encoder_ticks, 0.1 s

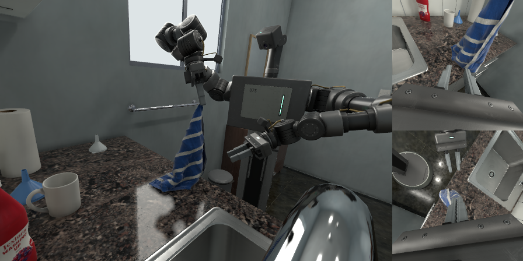R joints 139 37 -115 111 -54 34 -126, 495 -168 305, 14 37 -92, 83 46 31, 2. L joints 95 27 -111 128 -13 -40 -76, 490 -39 128, 47 -75 -47, -85 -53 0, 30. Torso joints 744. Camera 1088 99 396, -86 -41 -29, -45 89 7
3631,2465,741,3316,1431,2440,617,2,3124,2353,789,3500,1905,1596,1179,30,744

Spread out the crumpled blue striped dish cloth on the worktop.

3631,2465,742,3316,1431,2440,617,0,3124,2353,789,3500,1905,1596,1179,30,744
